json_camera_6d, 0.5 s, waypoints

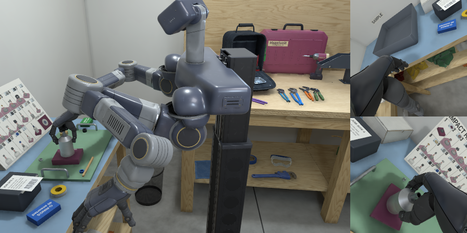R -462 100 1193, -1 91 42, -99 4 -10, 49, tips 14 14 125, 24 79 125, 6 79 126, -10 42 57, -22 41 51. L -163 256 675, 0 91 42, 100 -3 8, 96, tips 15 12 123, 21 -106 124, 4 -106 125, -13 -107 122, -28 -104 102. Base. Camera 699, 1 -91 -42
{"right": {"position": [-0.462, 0.100, 1.193], "rotation": [0.102, 0.420, -0.902, -0.995, 0.036, -0.096], "gripper": 0.049, "thumb": [0.014, 0.014, 0.125], "index": [0.024, 0.079, 0.125], "middle": [0.006, 0.079, 0.126], "ring": [-0.010, 0.042, 0.057], "little": [-0.022, 0.041, 0.051]}, "left": {"position": [-0.163, 0.256, 0.675], "rotation": [-0.086, -0.416, 0.905, 0.996, -0.032, 0.080], "gripper": 0.096, "thumb": [0.015, 0.012, 0.123], "index": [0.021, -0.106, 0.124], "middle": [0.004, -0.106, 0.125], "ring": [-0.013, -0.107, 0.122], "little": [-0.028, -0.104, 0.102]}, "base": [0.000, 0.000, 0.000]}

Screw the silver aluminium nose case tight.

{"right": {"position": [-0.460, 0.102, 1.191], "rotation": [-0.830, 0.233, -0.507, -0.558, -0.350, 0.752], "gripper": 0.035, "thumb": [0.018, 0.026, 0.124], "index": [0.023, 0.073, 0.125], "middle": [0.006, 0.072, 0.124], "ring": [-0.011, 0.043, 0.056], "little": [-0.021, 0.041, 0.052]}, "left": {"position": [-0.163, 0.256, 0.675], "rotation": [-0.086, -0.417, 0.905, 0.996, -0.032, 0.080], "gripper": 0.096, "thumb": [0.015, 0.012, 0.123], "index": [0.021, -0.106, 0.124], "middle": [0.004, -0.106, 0.125], "ring": [-0.013, -0.107, 0.122], "little": [-0.028, -0.104, 0.102]}, "base": [0.000, 0.000, 0.000]}
